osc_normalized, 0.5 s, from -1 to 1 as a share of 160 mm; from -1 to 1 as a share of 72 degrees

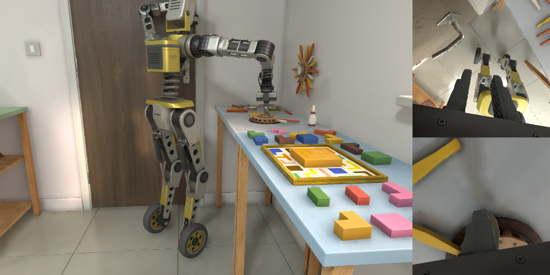R 370 -386 855, 7 -2 -100, 45 -89 5, 0. L 320 211 1300, 0 0 -100, 0 -100 0, 28. Base. Camera -1053 -1295 1145, 69 68 -26, 70 -71 0

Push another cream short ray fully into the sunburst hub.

[0.020, -0.039, 0.088, -0.094, 0.231, -0.069, 0.38, 0.000, 0.000, 0.000, 0.000, 0.000, 0.000, 0.49, 0.000, 0.000, 0.000]
